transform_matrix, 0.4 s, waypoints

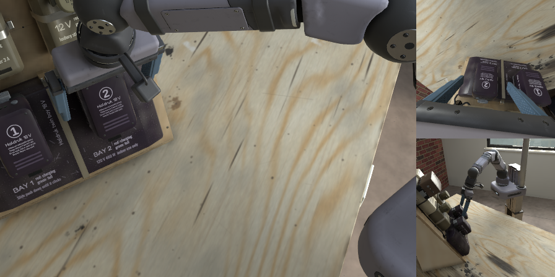R 542 319 1111, 34 -6 -94, 15 99 0, 128. Camera 41 528 1739, 44 -37 -82, -63 -78 1
matrix: -0.926 0.153 0.345 0.542 0.143 0.988 -0.055 0.319 -0.349 -0.002 -0.937 1.111; gripper: 0.128

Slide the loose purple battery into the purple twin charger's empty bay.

matrix: -0.927 0.154 0.343 0.507 0.144 0.988 -0.057 0.324 -0.348 -0.003 -0.938 1.168
